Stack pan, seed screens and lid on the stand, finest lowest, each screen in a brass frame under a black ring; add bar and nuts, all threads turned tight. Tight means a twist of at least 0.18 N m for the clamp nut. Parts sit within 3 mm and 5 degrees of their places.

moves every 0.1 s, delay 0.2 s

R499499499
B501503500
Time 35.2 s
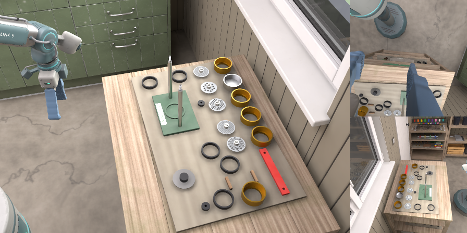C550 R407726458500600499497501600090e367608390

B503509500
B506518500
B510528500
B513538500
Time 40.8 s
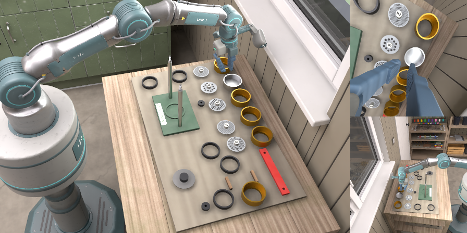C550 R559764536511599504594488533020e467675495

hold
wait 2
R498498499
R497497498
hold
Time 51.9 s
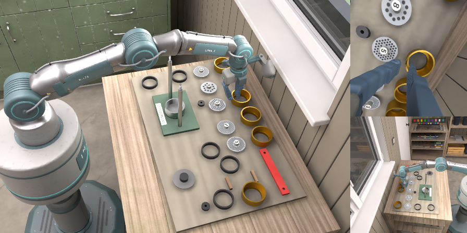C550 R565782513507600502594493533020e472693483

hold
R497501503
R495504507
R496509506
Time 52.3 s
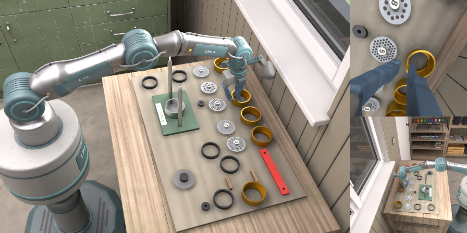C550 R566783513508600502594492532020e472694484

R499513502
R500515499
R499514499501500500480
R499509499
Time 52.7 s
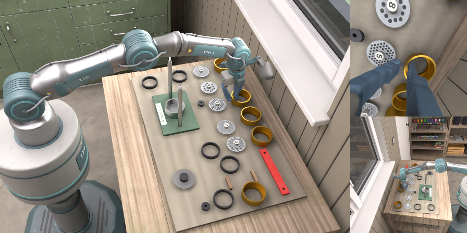C550 R565788515508600502594492533020e473698485

R498504498
R497501498
hold
hold
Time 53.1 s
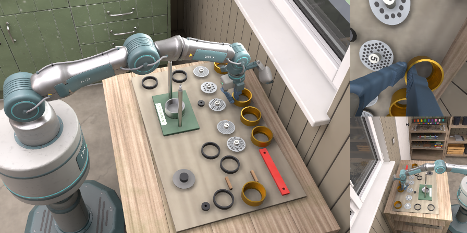C550 R565791515508600503594492532006e473699485

hold
R496490499
R493479498
R485467497
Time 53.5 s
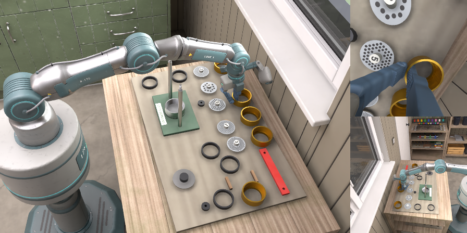C550 R565791515508600503594492532006e473698485

R474462495
R463461494
R455462493500501500500
R451466492500501500500
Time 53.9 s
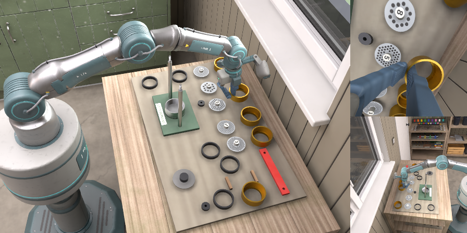C550 R559781514508600503594492532006e468683484

R451467492500500500500
R450470492500500500500
R449471491501500500500
R448474490501500500500
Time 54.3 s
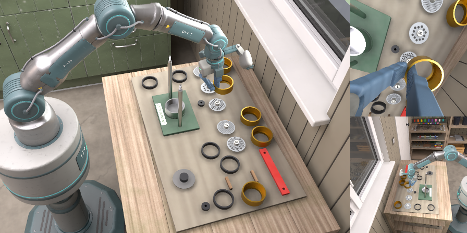C550 R540767511509600503594490532006e454657481

R447478489
R446487488500499500500
R446497486500498499500
R450512484
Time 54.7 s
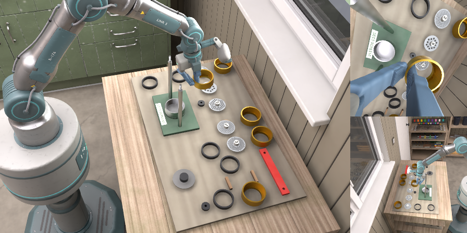C550 R519756508511599504594489531006e437639477

R458525483
R471534485
R483535487
R492529492
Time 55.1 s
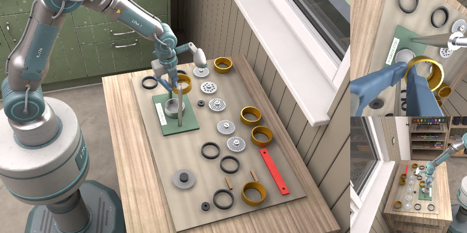C550 R499761502512599505593487533006e425631473

R496520496
R498509499
hold
hold
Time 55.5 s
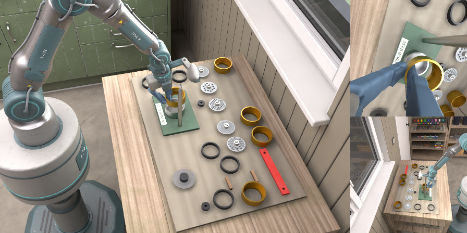C550 R494774498511599504594488533006e431635474

R498505499
R498513499
R498513499
R499507499
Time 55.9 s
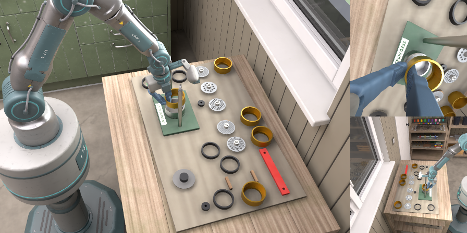C550 R494776498511599504594488533006e433636475

R497502498
R496500498500500500500
R497499499499501503500
R498500499498500506500
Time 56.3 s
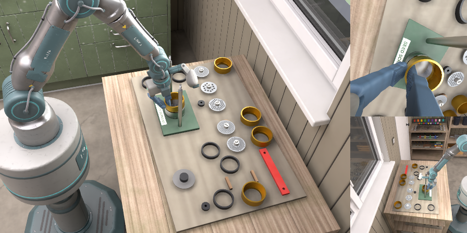C550 R493780498511599504594488533006e434637475

R500500500497500507500
R500500499497500507500
R499500499
R499500499
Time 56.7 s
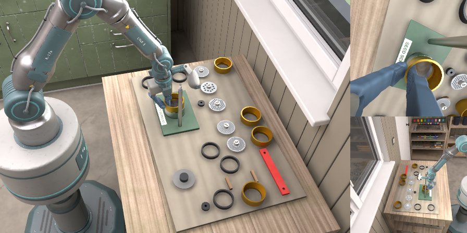C550 R493780498504600502594495533006e436639476

R499499500500500500500
hold
hold
hold
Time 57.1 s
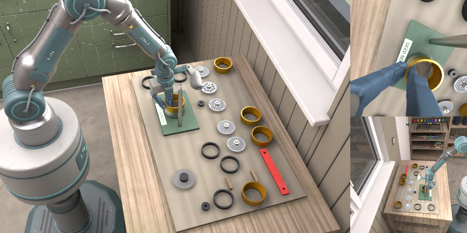C550 R493780498500600500594500533006e438640477

hold
R500499499
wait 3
R500499499
R501499499500500500522
hold
hold
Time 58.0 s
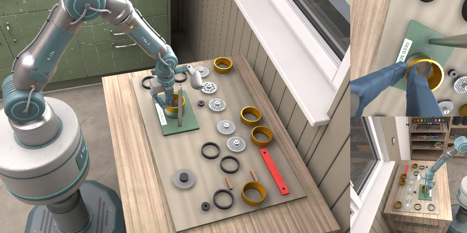C550 R494780498500600500594500533006e438640477

hold
hold
R500497500
R501495500
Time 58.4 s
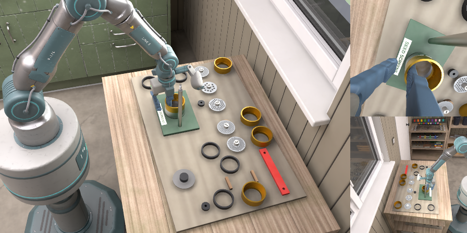C550 R494781498500600500594500533028e438641477

R501489500
R500484500
R500480499
R500477500
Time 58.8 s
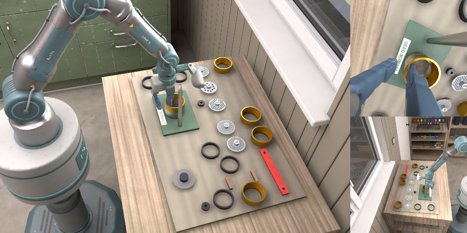C550 R495778498500600500594500533028e437640477

R501470503500498500500
R505463507500496500500
R515462508501493499500
R526467507501491499500
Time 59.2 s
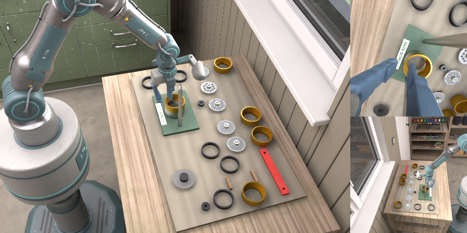C550 R496765500500600500593499536028e430635475

R539479503501489498500
R548491498501489497500
R551503491502490497500
R551511486502490496500
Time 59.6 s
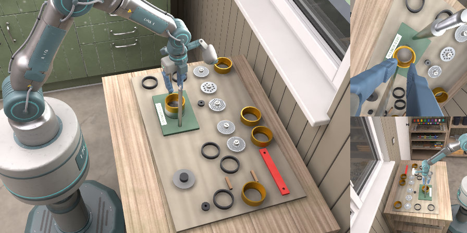C550 R508756502502600501588497547028e432635474

R549517481502490496500
R547520478502491496500
R545522474502491496500
R544524473502490496500
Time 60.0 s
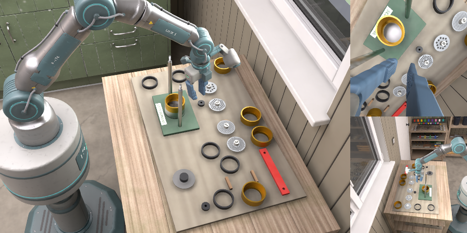C550 R530762496506600505580493559028e445645473

R542527474502491497500
R539530475502491498500
R531532479501493498500
R522531484500495498500
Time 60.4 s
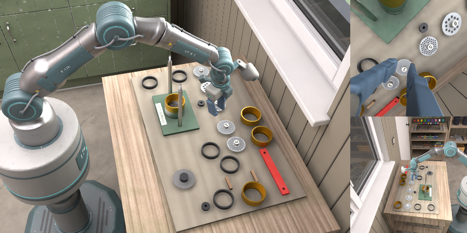C550 R550774485508599509570488571028e462663466

R512525492
R504518496500499499500
R500509499
hold
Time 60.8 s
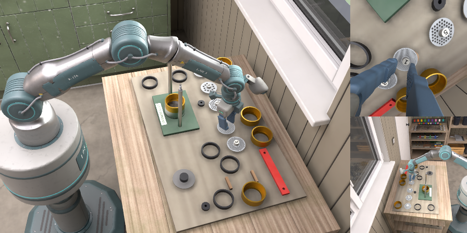C550 R556784480508599510566488574028e467672464

R499499500
hold
hold
hold
hold
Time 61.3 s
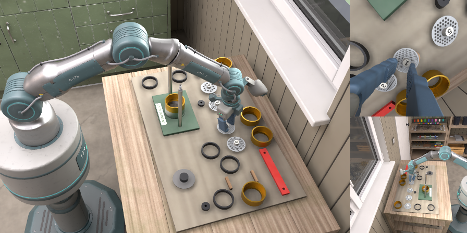C550 R556786480508599510566487574028e468673464

hold
R499498501
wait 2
R499499499
R498500502
R497502508
R497505510
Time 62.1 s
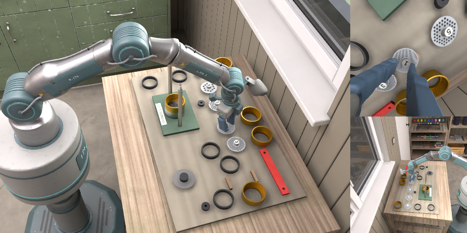C550 R556786480508599510566487574028e468674465

R498507505
R499508500
R499508499
R499507500500500500481
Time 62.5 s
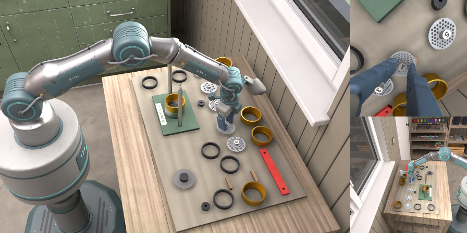C550 R556788483508599509566487574028e468675466

R499503499
R498500498
hold
R498499499
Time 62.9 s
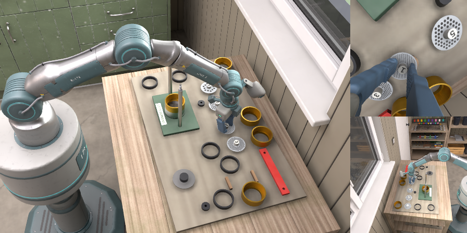C550 R556792483508599509566487574020e469676466

R498499499
hold
hold
hold
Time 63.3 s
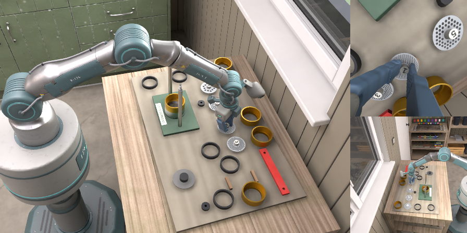C550 R555792483508599510566487574019e469676466

R497490500
R493480502500499500500
R484470508500497500500
R473468513499494501500
R463468518498492502500
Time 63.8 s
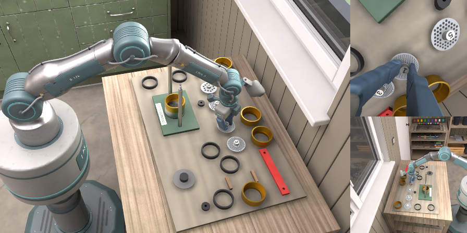C550 R554788483508599510566487574019e468673466

R457471521497492503500
R453474523496492503500
R451476523496492503500
R450478522495493503500
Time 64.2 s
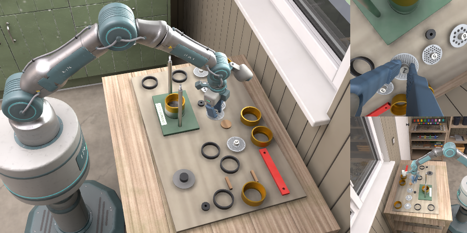C550 R539775491506600507557491582019e455655471

R450480521495495504500
R451484518496501504500
R453490513497507503500
R461500506498512502500
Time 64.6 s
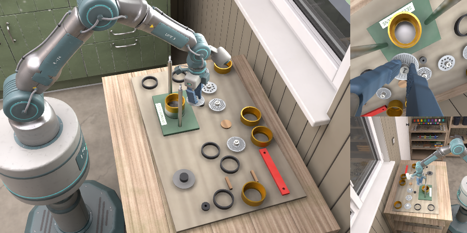C550 R518766500502600501550499586019e442643476

R472509500499515502500
R484515498500511501500
R493516498500505501500
R497509499
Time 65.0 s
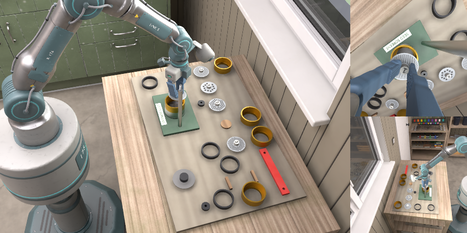C550 R504767503499600498565502576019e437640478

R499502499500501500500
hold
hold
hold
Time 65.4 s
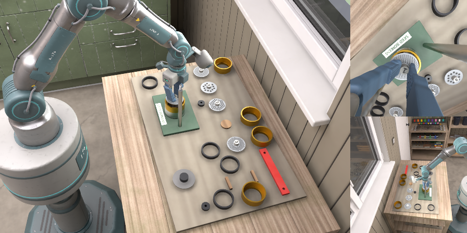C550 R503771503499600498566503575019e438641478

hold
hold
R500499498
hold
R499499499
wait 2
